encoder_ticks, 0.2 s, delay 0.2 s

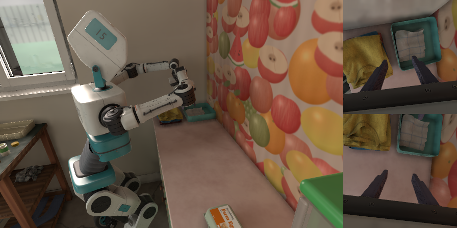R joints 102 19 -90 81 -90 78 -3, 578 -20 187, 30 18 -94, 88 -43 20, 68. L joints 104 16 -97 58 90 -86 -74, 649 142 187, 26 7 -96, 87 -44 21, 68. Torso joints 229. Base. Camera -131 -1003 701, 46 78 -43, 84 -53 -8
3213,2260,1019,2964,1024,2934,2017,68,3236,2228,944,2703,3075,1068,1201,68,229,0,0,2048

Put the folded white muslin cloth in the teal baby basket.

3255,2368,1031,3084,1079,3023,2064,79,3267,2219,959,2754,3134,1028,1231,79,229,0,0,2048
